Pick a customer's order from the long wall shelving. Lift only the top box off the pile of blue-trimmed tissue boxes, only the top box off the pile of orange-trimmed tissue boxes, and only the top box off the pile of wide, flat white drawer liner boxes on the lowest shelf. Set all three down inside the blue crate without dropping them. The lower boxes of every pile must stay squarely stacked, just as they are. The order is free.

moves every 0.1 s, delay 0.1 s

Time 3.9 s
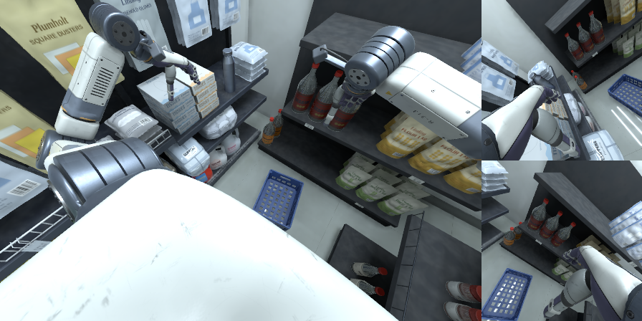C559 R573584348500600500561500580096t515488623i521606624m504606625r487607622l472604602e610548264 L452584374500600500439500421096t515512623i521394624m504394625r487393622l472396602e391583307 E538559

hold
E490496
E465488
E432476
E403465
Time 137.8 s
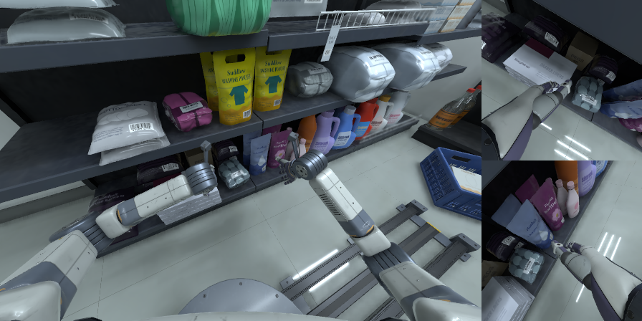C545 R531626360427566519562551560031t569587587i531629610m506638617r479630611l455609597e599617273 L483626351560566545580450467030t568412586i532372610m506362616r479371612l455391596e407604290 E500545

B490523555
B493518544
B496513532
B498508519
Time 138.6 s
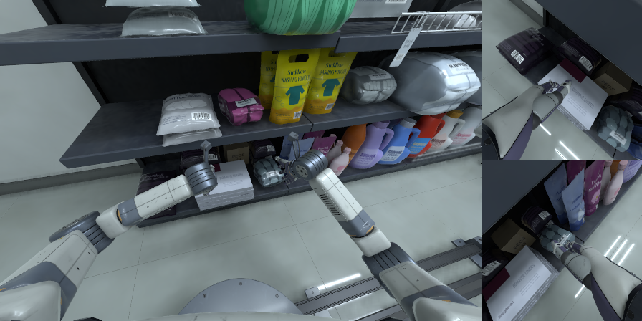C545 R531626360427566520562551560031t569587587i531629610m506638617r479630611l455609597e596617275 L483626351560566545580450467030t568412586i532372610m506362616r479371612l455391596e403604286 E500545

R474510492500498500500 L474510489500498499500
R462515489500497500500 L462516483500497499500
R459517489500497500500 L459518482500497500500e463493467
R459519492 L460519486500497500500e466489469
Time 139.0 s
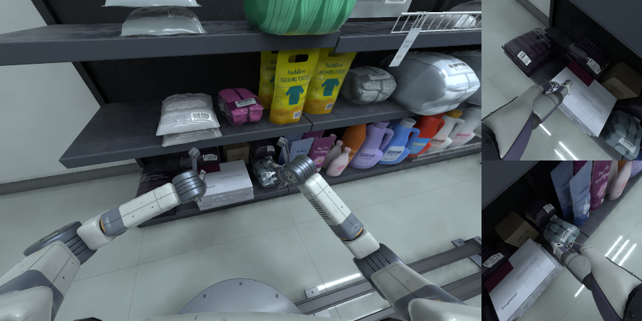C545 R520631357427566517560551562031t569587587i531629610m506638617r479630611l454609597e592620275 L472631346559566547581449470030t568412586i532372610m506362616r479371612l455391596e396604279 E500545

R464520499500498500500 L465520495500498500500
R473522512 L473522509
R480524523500499500500 L479523521500499500500
R486524532 L486523531
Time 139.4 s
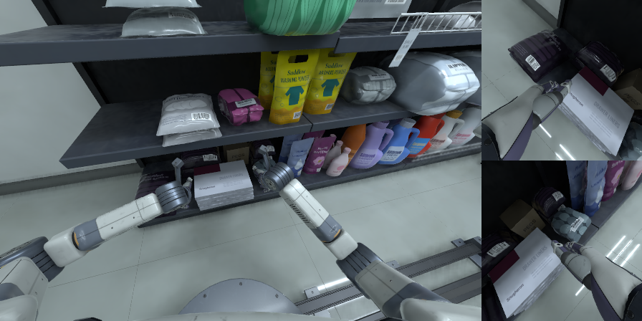C545 R507639358426566515559551563031t569587587i531629610m506638617r479630611l455609597e582623276 L459639346558566548581449472030t568412586i532372610m506362616r479371612l455391596e385601269 E500545

R489523536e483494520 L490523535
R491520536500500500500 L492521536e511503513
R493517534 L492517534e511502514
R493512530 L493513530e510501513
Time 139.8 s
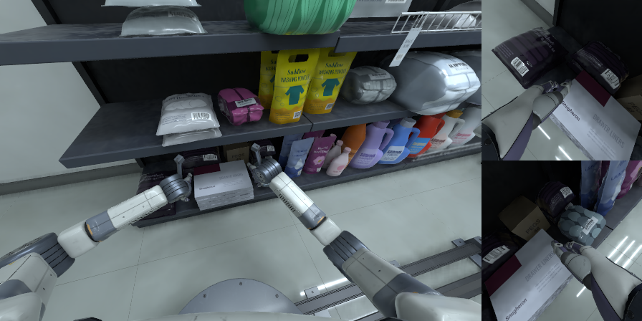C545 R502648371426566514558551564031t569587587i531629610m506638617r479630611l454609597e574621283 L455648360558566548581449472030t568412586i532372610m506362616r479371612l455391596e388602271 E500545

R494510529 L494510528
R494508528 L494509527
R494508527 L494507527
R494508526 L494508526
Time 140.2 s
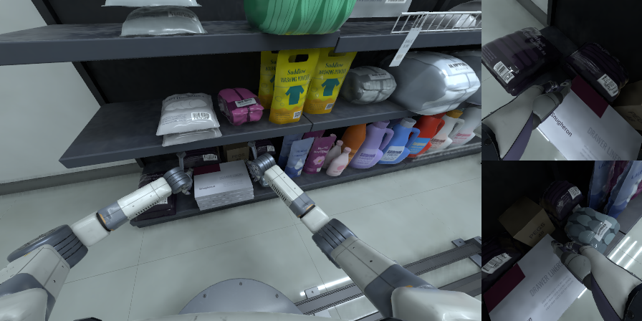C545 R499652383426566514558551564031t569587587i531629610m506638617r479630611l454609597e567617290 L452652371558566548581449472030t568412586i532372610m506362616r479371612l455391596e392602276 E500545

R493508525 L495507525
R491505516 L500506519
R489502508 L506503512
R487501501 L512501506
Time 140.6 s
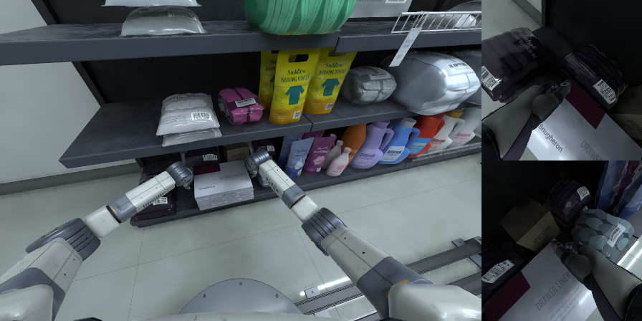C545 R496655391426566515558551563031t569587587i531629610m506638617r479630611l454609597e560612296 L451655380558566548581449472030t568412586i532372610m506362616r479371612l455391596e397603281 E500545

R486500498 L513500504e509500508
R487500497 L512500503
R489500497 L511500503
R490500497m500496503r500498501 L510500502m500503502
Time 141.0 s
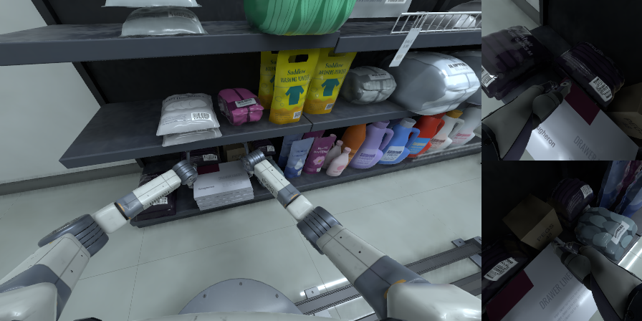C545 R492655391427567515559550563033t569587587i531629610m505641614r479632610l454612595e556611296 L454655382557567548582450473032t568412586i532372610m505359614r479369610l454389595e400603284 E500545

Rm501494504r500496502l501496503 Lm500505503l500503502
Rm501493505r501495503l501495504 Lm501506505l501505504
Rm501492505r501494504l501494504 Lm501507505r501505503
Rm501491506l501494505 Lm501508506r501505504l501506505
R493497498m501491506r501494505l501493505 L507497500r501505504l501507505
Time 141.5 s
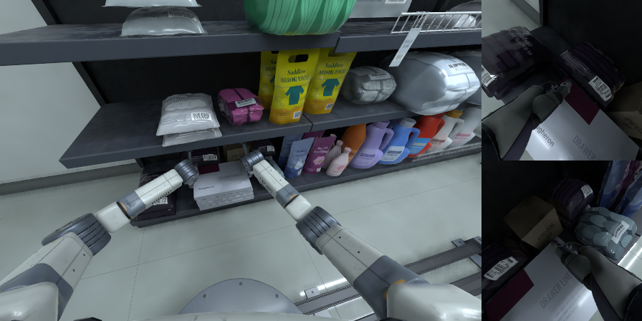C545 R491655391428567516560549563033t569587587i531629610m505641613r479632609l454612594e556611296 L455655382556567548583451473032t568412586i532372610m505359614r479368609l454388594e401604285 E500545

R493492498m501490507r501494505 L507492500m501509506r501506504
R494489494m502490507r501494505l502493505 L509489496m501509507r501506504l502507505
R496488486m502490507r501493505l502493505 L511487488m501509507l502507505
R498489476m502490507 L514489479m501510507r502506504l502507505
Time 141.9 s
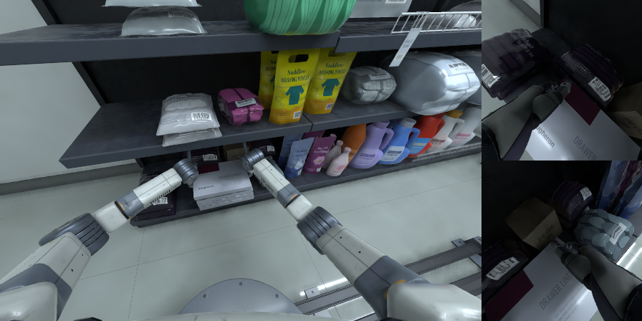C545 R492653390428568516560549563032t569587587i531629610m505640615r479631611l454611596e557612296 L455653380556568548583451473031t568412586i532372610m505360615r479369610l454389595e400603285 E500545

R499490469m502490507l502493504e518515483 L515489473l502508505
R499491466m501490507l502493504e519515481 L516490470m501510506r502506504
R499492464e518515480 L516491468m501510506
R498491465m501489506r501494503e516514480 L517490468m501510506r501505504
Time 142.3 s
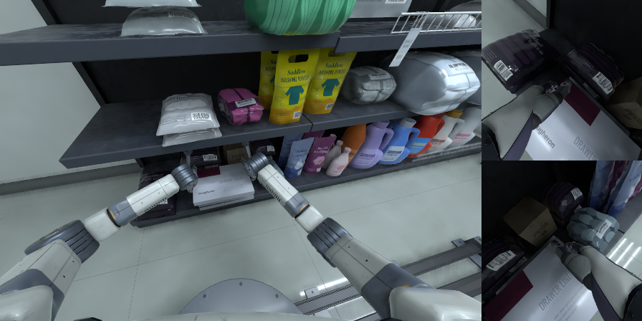C545 R495649379428568516560549563031t569587587i531629610m505639616r479630612l454609596e564617291 L457649370555568549583451473031t568412586i532372610m505361616r479371611l454390596e396604280 E500545

R498489466e517510483 L517488469
R498484468m502489506e518505488 L516484472l502507504
R497478471e515503492 L515478475
R496473474e510502494 L514471478m502511506e493494499
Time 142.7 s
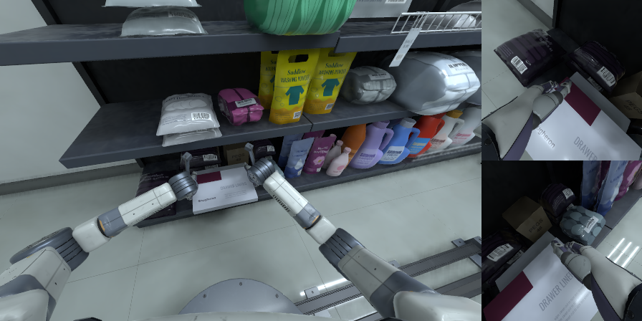C545 R498644367429568517561548563031t569587587i531629610m506638616r479629611l454609596e572620284 L461644358555568549583452473030t568412586i532372610m505362616r479371612l454391596e393604275 E500545

R496468475e507501497 L514467480
R497467477m501489507 L515466482l502507505
R498468479r501495504 L516468484m501511507
R507475485499499504500 L524474489501502496500
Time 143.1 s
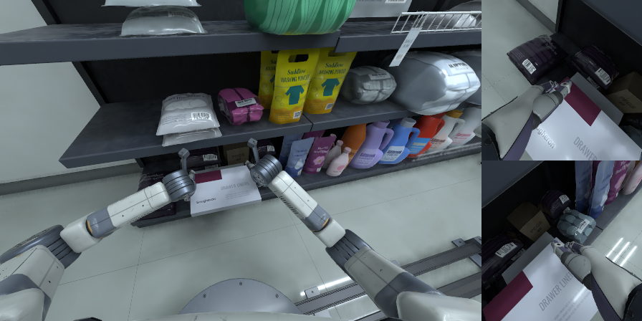C545 R500632359429568517561548563031t569587587i531629610m506638616r479629611l454609596e576620283 L463632350555568549583452474030t568412586i532372610m506362615r479370612l454390596e390601276 E500545

R520486493499500504500r501495504l502493505 L537484498501504496500l502508505
R531495499499501504500 L548493506e532509524
R535498501499502504500m501488508 L552498509501504496500m501512508
R534499502 L550498509501504496500r501505503
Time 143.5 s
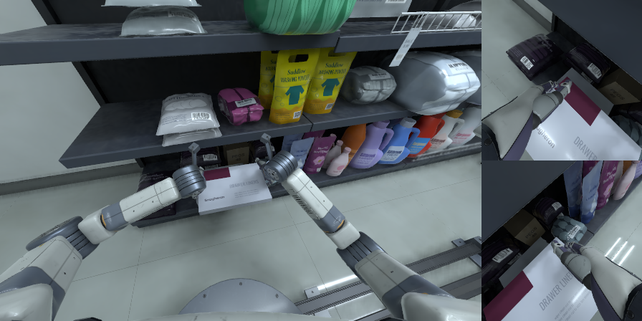C545 R512627358429568518562549561031t569587587i532629610m506639616r479630611l454610596e583619282 L475627349556568547583452472030t568412586i532372610m506362616r479370612l454390596e397602282 E500545

R530500501499501503500e523497489 L546499508501504496500
R519500501e517497492 L535499506501504496500l502508505
R505500499m501487508l502492505e507500495 L522499503
Re500502497
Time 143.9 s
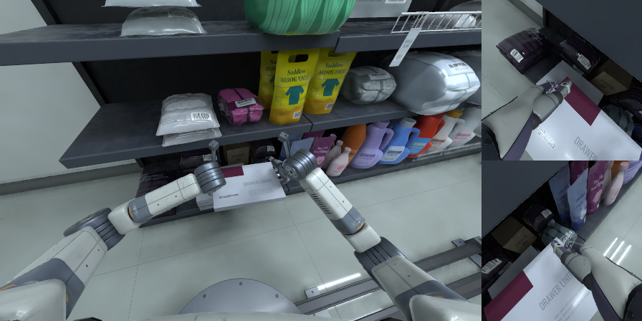C545 R525627360430568520564548560031t569587587i531629610m506639616r479630611l454610596e593617278 L487627352558568545582452468031t568412586i532372610m506362616r479371612l455391597e408605289 E500545

R491501497500499504500 Lm501513508
Rm501486508
R491500497
L509499500
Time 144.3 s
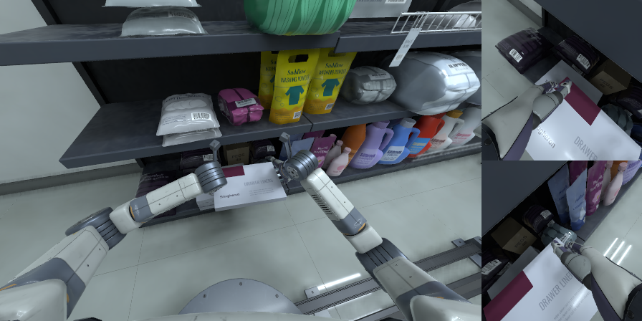C545 R526627360430568521564548560031t569587587i532629610m505638616r479629612l455609597e593617277 L488627352558568545582452468030t568412586i532372610m506362616r479371612l454391597e409605290 E500545

Rm502486508r501495503 Lr501505502
Lm501514508 B500499497
B501497493
B501496491
Rr501495502 B501495489
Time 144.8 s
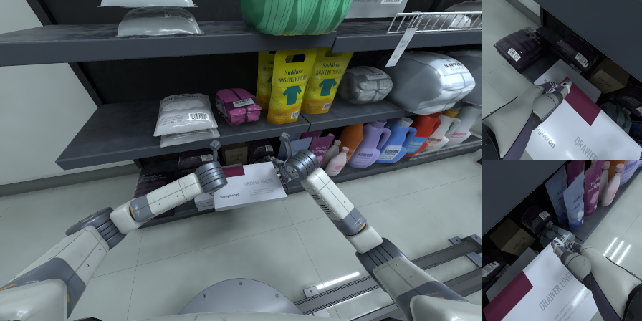C545 R526627360430568521564548560031t569587587i532629610m506638616r479629612l455609597e593617278 L488627352558568545582452468030t568412586i532372610m505362616r479371611l454391597e409605289 E500545

Lr501504503 B502494487
Ll502508505 B502493485
Rm501486508r501496503 Lm501514508 B502493484
B502493484
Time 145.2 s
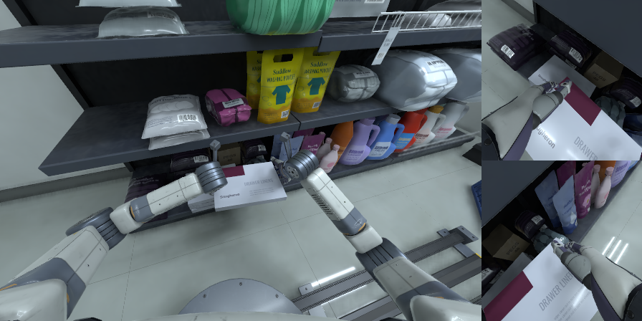C545 R526627360430568521564548560031t569587587i531629610m506638616r480629611l455609597e593617278 L488627352558568545582452468030t568412586i532372610m505362616r479371611l454391597e409605289 E500545

Lr501504503 B502492484
Lm501515508 B502492483
Rr501496503 Lr501503504 B503493484
B503494485
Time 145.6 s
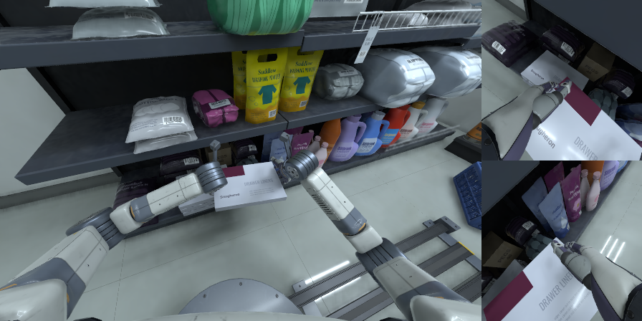C545 R526627360430568521564548560031t569587587i531629610m506638616r480629611l454609597e593617278 L488627352558568545582452468030t568412586i532372610m505362616r479371611l454391597e409605289 E500545

Lm502515509 B502494487
Lr501503502 B501495489
Lr501504502 B501496491
Rr500496503 B501497493
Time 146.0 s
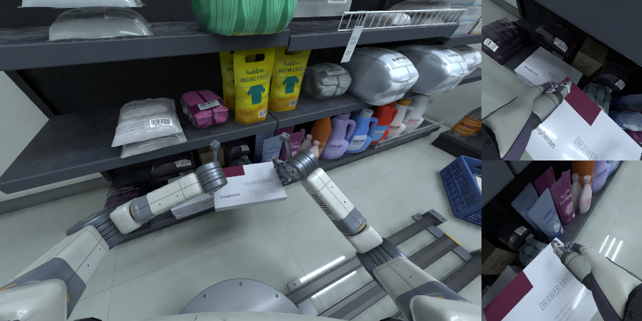C545 R526627360430568521564548560031t569587587i531629610m506638616r480629611l454609597e593617278 L488627352558568545582452468030t568412586i532372610m506362616r479370612l454391597e409605290 E500545

Lr501504501
Rr500497503 B501499498
Rm501485508 B501499498
Lr501503502 B501498496
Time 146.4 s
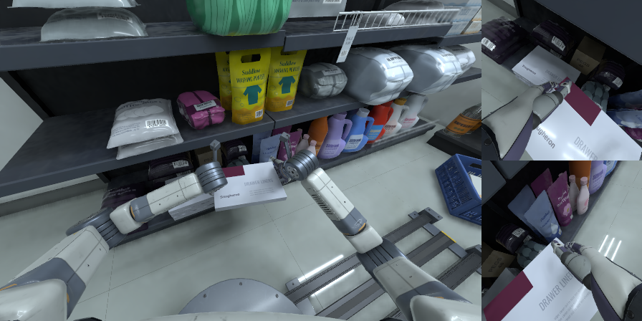C545 R526627360430568521564548560031t569587587i532629610m506638616r479630612l454609597e593617277 L488627352558568545582452468030t568412586i532372610m506362616r480371611l454391597e409605290 E500545

Rr501496502l502492504 B501497494
Lm501515510 B501496491
B502495488
Lm501516510 B503494486
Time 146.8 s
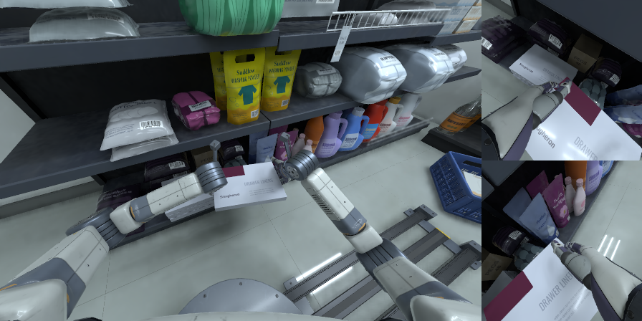C545 R526627360430568521564548560031t569587587i532629610m505637616r479629612l454608596e593617278 L488627352558568545582452468030t568412586i532372610m506362616r480371611l454391597e409605289 E500545

Rm502486509r501497502 B503493485
Rl502493505 Lm502516509r500503503 B503493484
B504493484
Rr501497502l502493505 Lm502517509 B504493483
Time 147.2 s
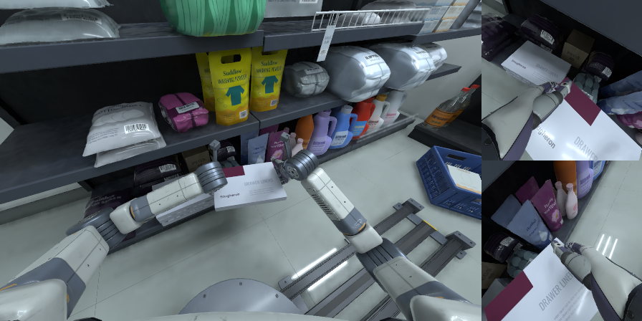C545 R526627360430568521564548560031t569587587i531629610m505638616r479629611l455609596e593617278 L488627352558568545582452468030t568412586i532372610m505362617r480371612l454391597e409605289 E500545

Rm502485509 B503493484
Lm502516508r500503502l502507505 B503494485
Rm502484509 Lm502516508 B503494486
B503495487
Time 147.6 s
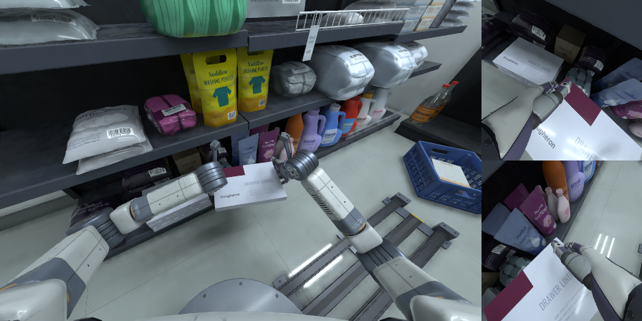C545 R526627360430568521564548560031t569587587i531629610m506638616r479630611l455609596e593617278 L488627352558568545582452468030t568412586i532372610m505362616r479371612l454391597e409605289 E500545

Lr500502501 B503496490
B501497493
Lm502516509l503507504 B501498495
hold
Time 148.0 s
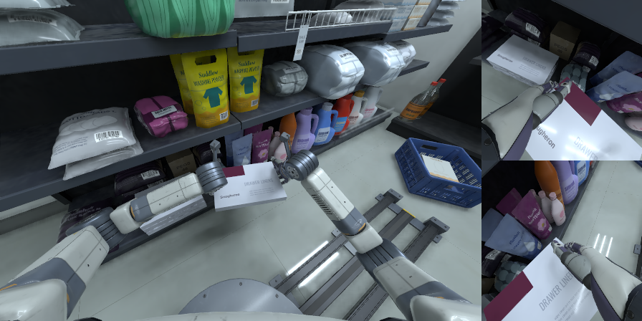C545 R526627360430568521564548560031t569587587i531629610m506638616r480629611l455609596e593617278 L488627352558568545582452468030t568412586i532372610m506362616r479371612l454391597e409605290 E500545

B500499499
B501498497
Rm501484508l501493505 Ll502507504 B502497494
B502496491
